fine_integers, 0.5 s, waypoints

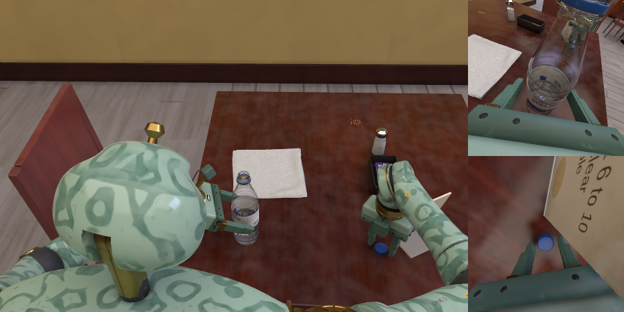R 539 -410 23, -1 -1 -100, -58 -81 1, 43. L 565 -84 82, 22 -83 -51, -97 -25 0, 84. Camera -182 -171 931, 74 10 -66, 9 -99 -5
53908,-41028,2323,29821,-9578,-126,4265,56512,-8357,8248,18223,-14047,10358,8400

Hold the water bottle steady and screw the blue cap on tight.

53846,-41032,1856,29815,-9587,-80,4265,56662,-8995,7638,18191,-13962,10423,8400
